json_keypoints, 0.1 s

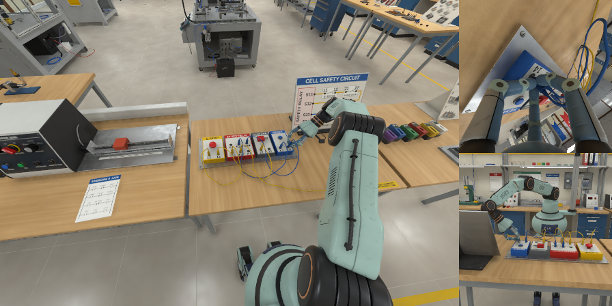R 518 -206 70, -15 62 -77, -18 75 64, 4, tips 0 -7 140, 12 3 143, -11 3 143. Base. Camera 44 200 716, 58 -8 -81, -14 -99 0
{"arm": {"points": [536.2, -280.6, 161.7, 519.7, -214.6, 62.0, 515.5, -196.7, 77.5], "thumb": [0.0, -6.9, 140.4], "index": [11.5, 3.1, 142.8], "middle": [-10.8, 3.1, 142.8]}, "base": [0.0, 0.0, 0.000]}

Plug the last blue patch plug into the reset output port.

{"arm": {"points": [536.9, -281.8, 154.0, 520.0, -214.5, 55.6, 516.5, -199.6, 68.4], "thumb": [0.0, -5.9, 140.0], "index": [-1.0, -0.5, 136.2], "middle": [1.1, -0.8, 136.7]}, "base": [0.0, -0.1, 0.000]}
